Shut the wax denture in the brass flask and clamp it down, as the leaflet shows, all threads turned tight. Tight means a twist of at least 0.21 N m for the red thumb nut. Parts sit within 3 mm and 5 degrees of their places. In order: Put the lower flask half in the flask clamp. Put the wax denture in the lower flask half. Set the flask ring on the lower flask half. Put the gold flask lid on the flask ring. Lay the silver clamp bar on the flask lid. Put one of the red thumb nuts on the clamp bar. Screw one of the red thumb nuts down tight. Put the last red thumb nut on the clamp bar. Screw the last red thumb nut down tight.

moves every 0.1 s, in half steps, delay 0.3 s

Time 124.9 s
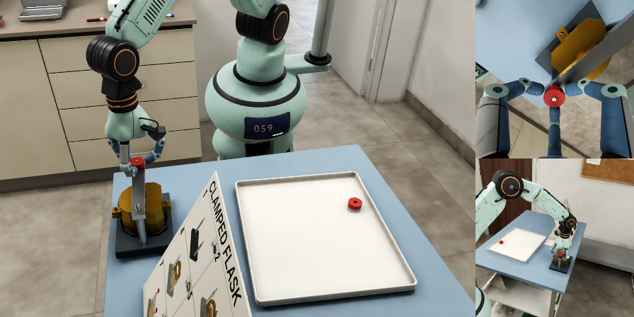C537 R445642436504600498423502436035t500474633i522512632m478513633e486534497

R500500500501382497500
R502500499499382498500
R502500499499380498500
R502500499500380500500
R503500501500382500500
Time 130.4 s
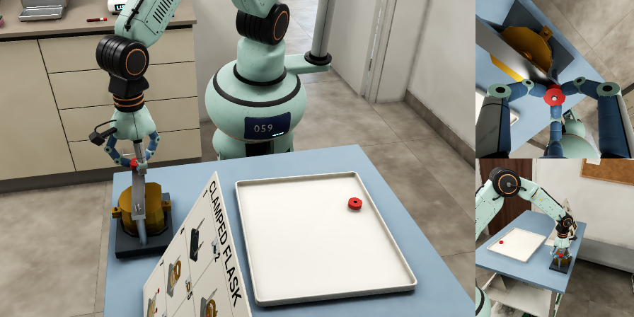C537 R446642437498600496457503590024t500478632i520507632m486509631e488532499

hold
R500502500t500511494i483494490m509489492
Rt500504498i494498497m503496498
Rt500499500i501500500m500501500
Rt500497500i502501500m498502500
Rt500495500i503502500m496502500
R499500498t500488504i511509505m483509506
R499486498t500488506i511511506
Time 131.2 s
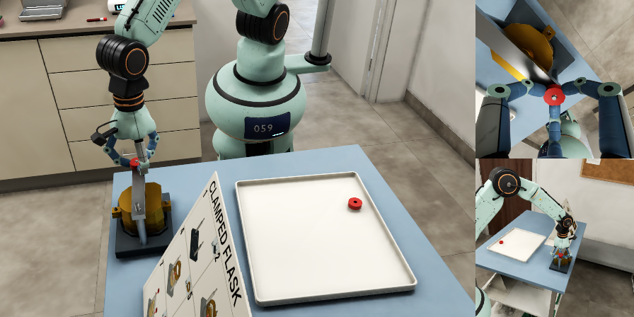C537 R446642437498600496455503589027t500476632i522508632m485509631e488532499

R500470500t500493504i507507504m489506504
R501462502i501503501
R500464500t500501500
R500470500
R500476500
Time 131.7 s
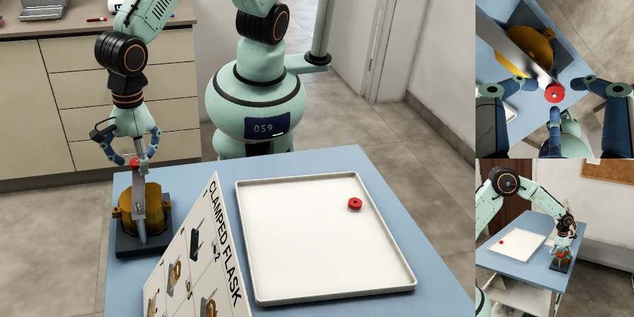C537 R446637437498600496455503589056t500463637i532518637m469518637e490530500

R500486500
hold
hold
hold
Rt500498501i501501501m498501502
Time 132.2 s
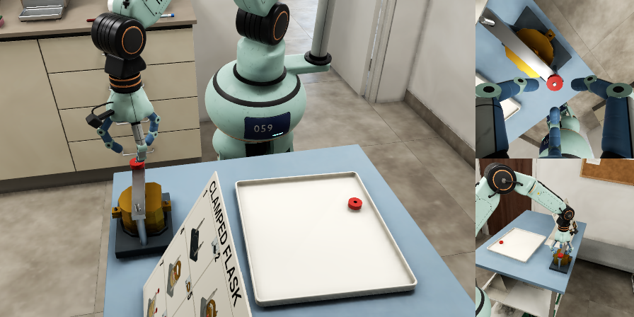C537 R446632437498600496455503589056t500464637i531518637m469518637e491528502

Rt500487507i510506507m489506508
Rt500471511i525514511m475514511
Rt500461508i532518508m469518508
Rt500472502i527516501m474515501
Ri516509498m484509498
Rt500493498
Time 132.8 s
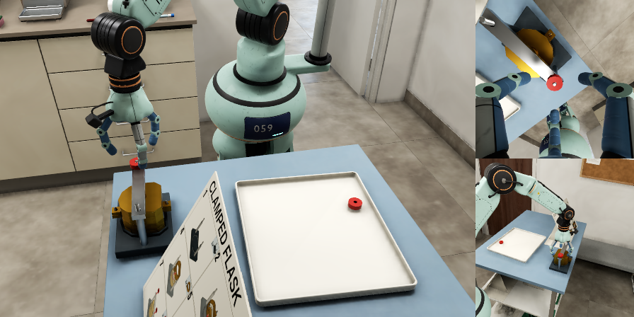C537 R446632437498600496455502589124t500428649i560535649m440535649e491528502

Rt500495499
hold
Rt500502500i498499500m503499500
R508496499t500513500i489494500m511494500
R523492500m511494500
